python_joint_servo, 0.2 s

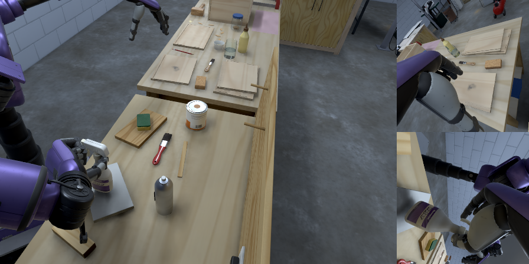R joints 53 133 -80 112 -5 90 -17, 288 -663 208, 70 56 -44, -63 78 -1, 31, tips 27 46 218, 27 127 219, 11 79 110, -17 75 98, -39 74 89. L joints 105 14 -74 91 64 -98 72, 803 -10 309, 0 0 -100, -100 0 0, 168, tips 26 19 216, 37 -182 218, 7 -183 219, -22 -184 213, -49 -181 180. Torso joints 394. Camera 211 -1388 956, 43 60 -68, 85 -53 7
right.servo_j([0.918, 2.326, -1.397, 1.956, -0.080, 1.569, -0.294])
right.gripper.move(0.031)
right.move_thumb(0.027, 0.046, 0.218)
right.move_index(0.027, 0.127, 0.219)
right.move_middle(0.011, 0.079, 0.110)
right.move_ring(-0.017, 0.075, 0.098)
right.move_little(-0.039, 0.074, 0.089)
left.servo_j([1.832, 0.246, -1.300, 1.592, 1.109, -1.712, 1.250])
left.gripper.move(0.168)
left.move_thumb(0.026, 0.019, 0.216)
left.move_index(0.037, -0.182, 0.218)
left.move_middle(0.007, -0.183, 0.219)
left.move_ring(-0.022, -0.184, 0.213)
left.move_little(-0.049, -0.181, 0.180)
torso.move(0.394)

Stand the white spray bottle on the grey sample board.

right.servo_j([0.907, 2.304, -1.409, 1.953, -0.096, 1.557, -0.302])
right.gripper.move(0.016)
right.move_thumb(0.025, 0.052, 0.216)
right.move_index(0.027, 0.121, 0.218)
right.move_ring(-0.018, 0.075, 0.097)
right.move_little(-0.038, 0.073, 0.089)
left.servo_j([1.832, 0.246, -1.300, 1.592, 1.110, -1.712, 1.250])
